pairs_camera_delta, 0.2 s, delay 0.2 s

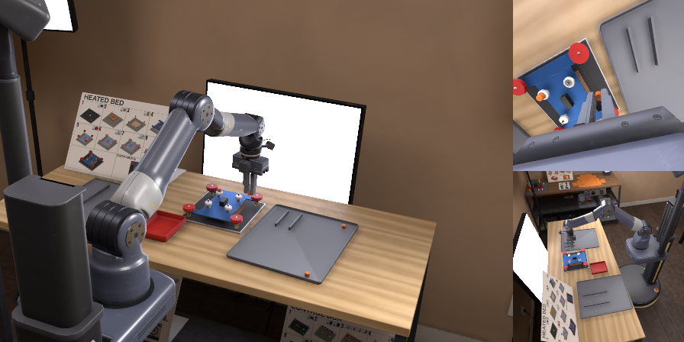R -22 62 1962, -3 91 41, 85 24 -46, 13. Base. Camera 976, 3 -91 -42

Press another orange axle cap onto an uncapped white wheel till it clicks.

position x=-35 y=-16 z=+51 rotation rx=+0.5 ry=-5.4 rz=-2.5 grip=-13 | base forward=+0 left=+0 turn_left=+0.0
